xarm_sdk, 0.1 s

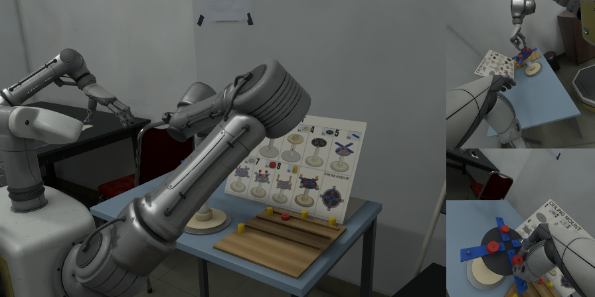R 536 -11 187, -1 1 -100, 88 48 -1, 9, tips 16 33 134, 16 68 135, 7 48 68, -11 47 60. L 509 448 235, 0 0 -100, -36 93 0, 104, tips 6 35 118, 25 -136 118, 7 -137 118, -12 -138 114. Base. Camera -252 -830 611, 68 66 -31, 68 -73 -5
right.set_servo_cartesian([535.7, -11.3, 186.8, -179.6, -0.6, 118.5])
right.set_gripper_position(72)
right.move_thumb(15.8, 33.4, 133.9)
right.move_index(16.3, 68.5, 135.4)
right.move_middle(7.5, 48.3, 68.1)
right.move_ring(-10.6, 46.8, 60.2)
left.set_servo_cartesian([509.5, 448.1, 234.6, -179.9, -0.3, -159.0])
left.set_gripper_position(850)
left.move_thumb(6.1, 35.2, 117.5)
left.move_index(24.5, -136.1, 117.8)
left.move_middle(6.7, -136.8, 118.3)
left.move_ring(-11.6, -137.6, 114.0)
base.move(0.0, 0.0, 0.0)

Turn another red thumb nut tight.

right.set_servo_cartesian([534.8, -9.8, 187.0, -179.8, -0.1, 90.0])
right.set_gripper_position(0)
right.move_thumb(16.7, 48.1, 130.0)
right.move_index(19.4, 53.1, 130.4)
right.move_middle(7.4, 48.0, 68.1)
left.set_servo_cartesian([509.1, 448.3, 234.9, -179.9, -0.2, -159.0])
left.move_thumb(5.8, 35.1, 117.5)
left.move_middle(6.6, -136.9, 118.2)
left.move_ring(-11.6, -137.6, 114.1)
base.move(-0.1, 0.0, 0.0)
